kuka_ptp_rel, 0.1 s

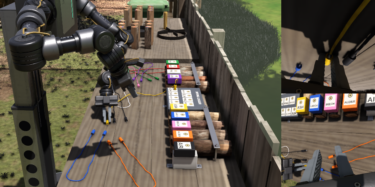R joints 63 78 -61 115 -64 5 -69, 476 -402 1143, 34 41 -85, 33 -89 -31, 27. L joints 51 4 -110 93 -24 -35 68, 322 -139 866, 9 -58 -81, 99 15 0, 13. Torso joints 919. Base. Camera 589 -1634 1701, -6 91 -42, 100 7 0

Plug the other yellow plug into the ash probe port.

L: PTP_REL {A1 0.32, A2 0.07, A3 0.35, A4 0.86, A5 -0.74, A6 -0.51, A7 0.67}
L: GRIP(0.0)
